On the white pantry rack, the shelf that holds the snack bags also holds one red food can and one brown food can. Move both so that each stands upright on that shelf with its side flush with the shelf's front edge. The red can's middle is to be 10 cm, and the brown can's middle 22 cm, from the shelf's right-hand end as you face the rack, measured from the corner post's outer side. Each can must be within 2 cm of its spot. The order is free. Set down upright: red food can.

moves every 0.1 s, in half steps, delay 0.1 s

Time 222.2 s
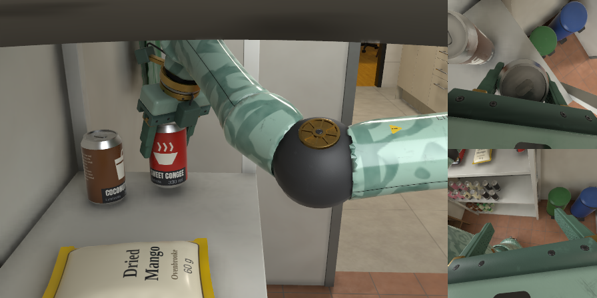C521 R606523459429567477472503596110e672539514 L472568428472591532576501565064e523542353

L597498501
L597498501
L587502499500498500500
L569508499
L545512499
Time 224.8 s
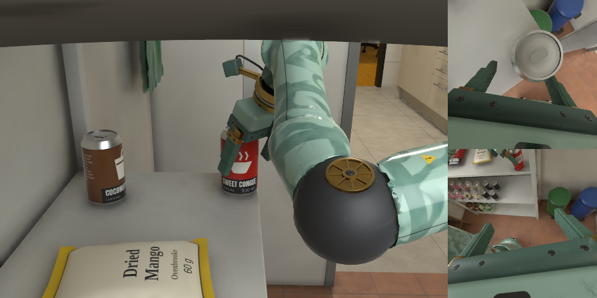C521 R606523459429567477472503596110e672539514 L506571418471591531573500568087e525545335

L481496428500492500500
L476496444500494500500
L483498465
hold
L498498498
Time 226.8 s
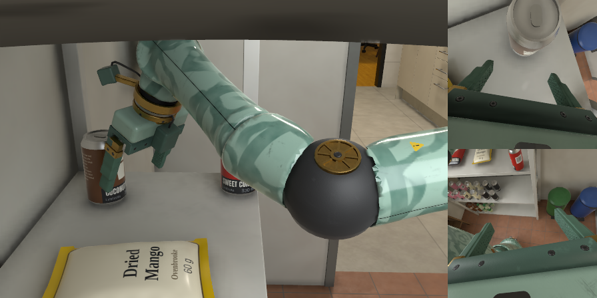C521 R606523459429567477472503596110e672539514 L460571409464590525556500583099e524543341

hold
hold
L491500507500498502500
L477500515e496490524
L464500525500498500500e493484543
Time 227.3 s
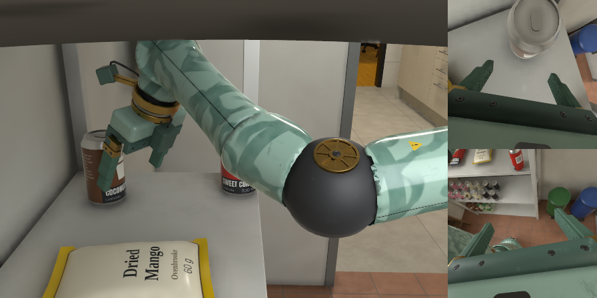C521 R607523459429567477472503596110e672539514 L459572410463590524556500583099e524543342

L455498529500496500500e493476558
L452500533e496478566
L453496531
L462498524
L473498518
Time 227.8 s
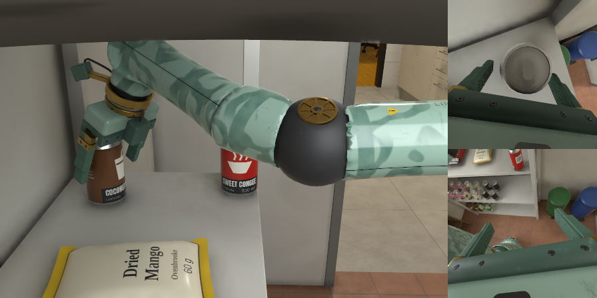C521 R606523459429567477472503596110e672539514 L447572417463590524554500584099e522537358

L486498510500498502500
hold
L498498500
L500498500502500500460
L500498500502500500460
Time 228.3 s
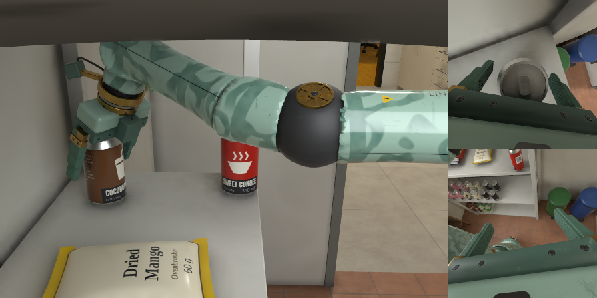C521 R606523459429567477472503596110e672539514 L444572419463590523553500585099e523535365

L500500498500500500460
L502500498500500500490
L502500498500500500490
L500488498500500500490
L500474498
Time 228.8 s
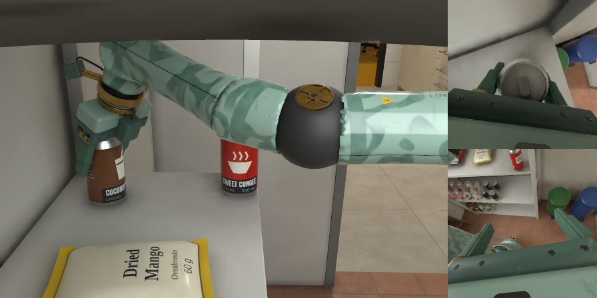C521 R606523459429567477472503596110e672539514 L444572419463590524553500585065e523535364

L502470500
L504480501
hold
hold
hold
hold
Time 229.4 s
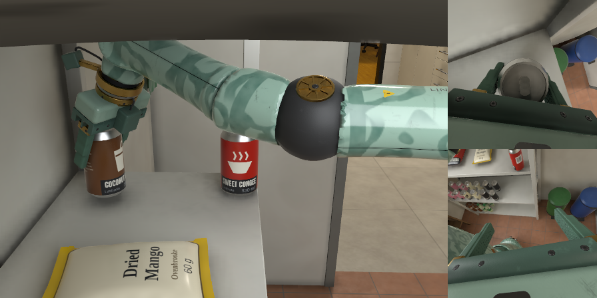C521 R606523459429567477472503596110e672539514 L444568419463590524553500585065e523533365

hold
L522496491
L547496483
L571496471
L591496464500502500500
L601498461
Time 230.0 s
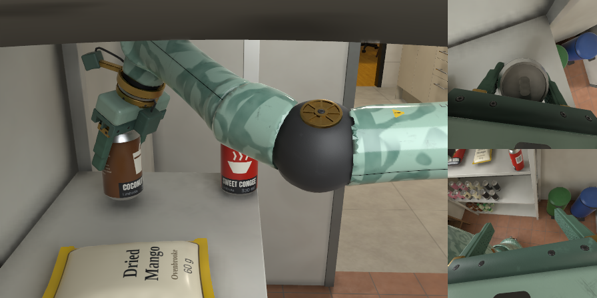C521 R606523459429567477472503596110e672539514 L454568415462589524553500585065e522537353

L603498459
L603498459
L603498459
L603498459
L599498461
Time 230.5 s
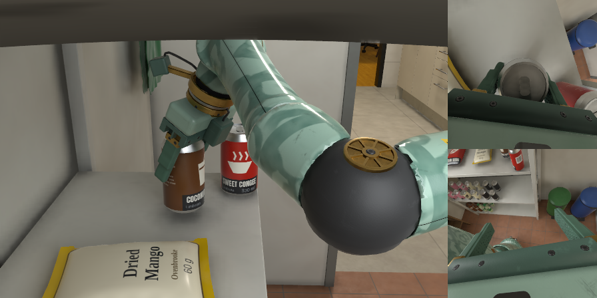C521 R606523459429567477472503596110e672539514 L481568406462589524554501584065e526538329

L591502464
L575506471
L550510479500502498500
L528512488
L513514494
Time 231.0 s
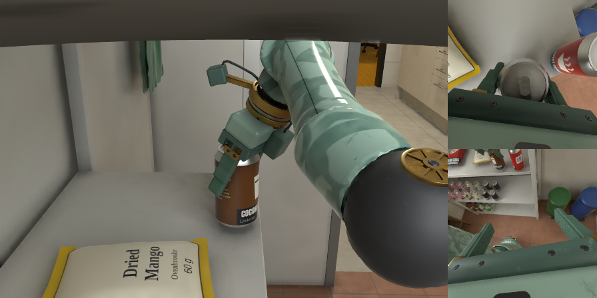C521 R606523459429567477472503596110e672539514 L499570399462589524555500584065e531535316

L507514497
L502508498
hold
hold
hold
L500498500
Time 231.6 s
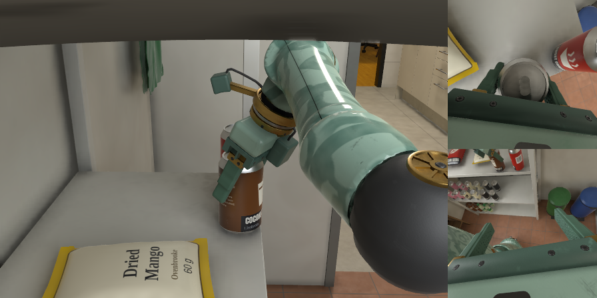C521 R606523459429567477472503596110e672539514 L500572398463589524555500584065e532535315

hold
hold
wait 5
L502498500500500500523
hold
hold
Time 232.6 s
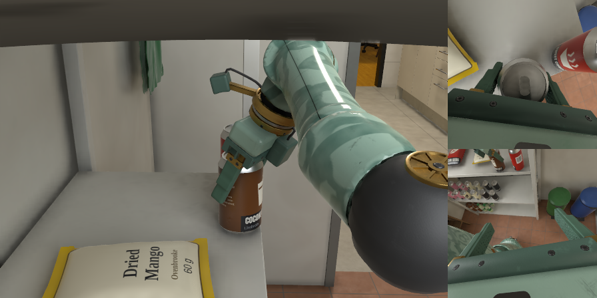C521 R606523459429567477472503596110e672539514 L500572398463590524555500584084e532535315

L500500498
L505500497
L518500487498500498500
L536498475496500497500
L555494462497500495500
L566492456495502493500
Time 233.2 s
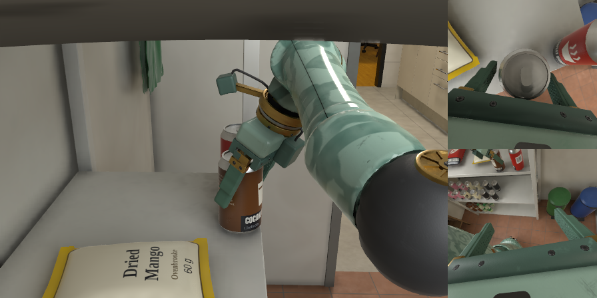C521 R606523459429567477472503596110e672539514 L504572396464590523555500584088e533534313

L571490450495502491500
L568492452495502491500
L559494457495502493500
L546496467495502493500
L525496482
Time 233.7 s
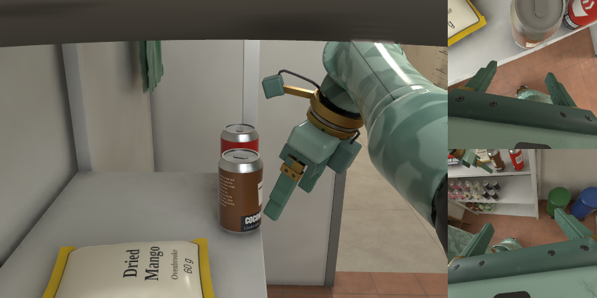C521 R607523459429567477472503596110e672539514 L521570385469593520556500583088e541527302

L509498493
hold
hold
hold
hold
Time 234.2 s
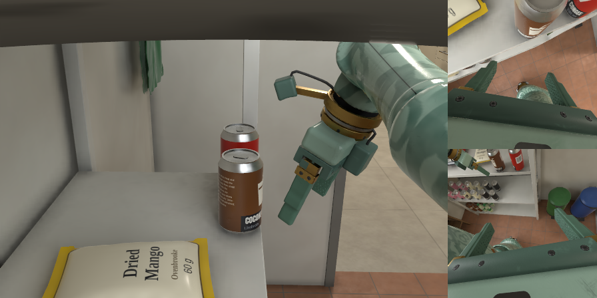C521 R606523459429567477472503596110e672539514 L524570382471594520556500583088e543526300

hold
hold
hold
hold
hold
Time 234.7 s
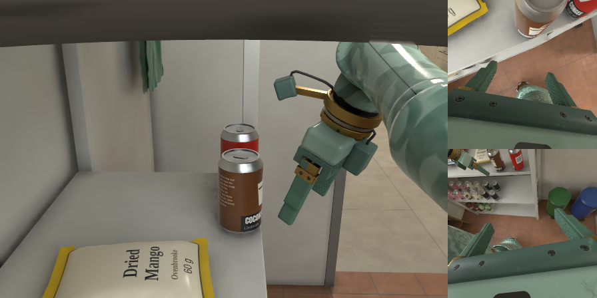C521 R606523459429567477472503596110e672539514 L524570382471594519556500583088e543526300

done
